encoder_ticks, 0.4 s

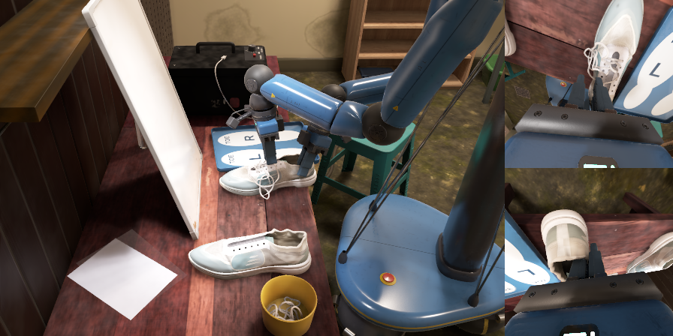R joints -39 -5 95 10 -64 2, 383 72 57, 24 38 -89, -58 79 19, 9. L joints -14 13 88 -1 -112 -140, 464 124 123, -17 5 -98, 43 -89 -12, 19. Torso joints 497. Base. Camera 239 1090 825, 22 -77 -60, -96 -28 1
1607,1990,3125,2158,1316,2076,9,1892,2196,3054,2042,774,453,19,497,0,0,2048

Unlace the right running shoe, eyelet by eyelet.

1604,1990,3118,2155,1321,2078,0,1802,2273,2923,2049,774,536,19,496,0,0,2048
